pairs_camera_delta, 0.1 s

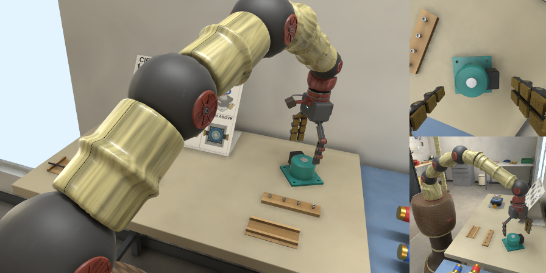R 314 44 1032, -4 87 49, -17 -49 85, 126. Base. Camera 618, 4 -87 -49

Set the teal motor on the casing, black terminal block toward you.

position x=-1 y=+3 z=+1 rotation rx=+0.0 ry=+0.0 rz=-0.1 grip=-4 | base forward=+0 left=+0 turn_left=+0.0
